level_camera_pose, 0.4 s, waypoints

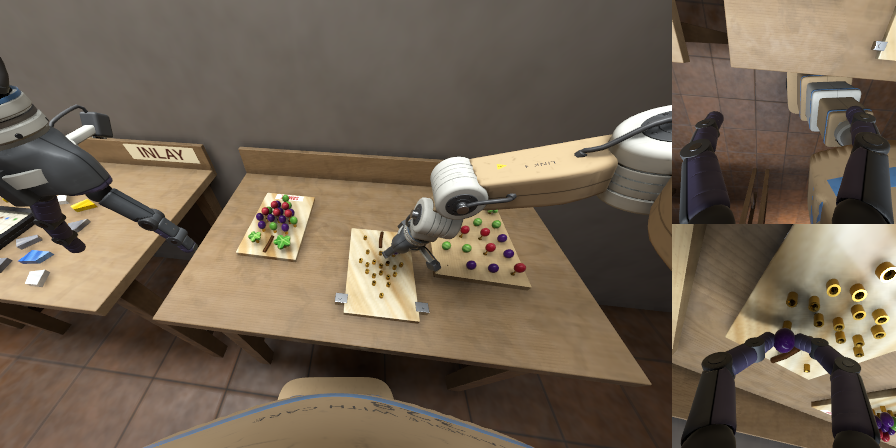R 166 509 360, -5 93 37, -87 14 -46, 16, tips 0 -16 145, 0 17 146. L -272 237 177, 0 100 0, 100 0 1, 126, tips 0 75 146, 0 -74 147. Base. Camera 558, 0 75 67, 100 0 0
R542627340495593537413514454016t500500500i500500500 L432559294500600500600500501126t500500500i500500500 B500500500

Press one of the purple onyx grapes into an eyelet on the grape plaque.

R542626340496593536413515453002t500522490i500467483 L432559295500600500600500501126
